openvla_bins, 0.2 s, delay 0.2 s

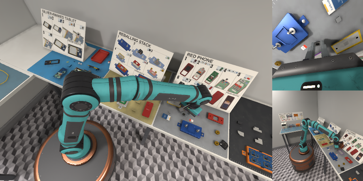R 311 149 836, -6 57 82, -66 -64 39, 19. Camera 780, 6 -57 -82

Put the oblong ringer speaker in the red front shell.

99 109 121 128 124 122 35
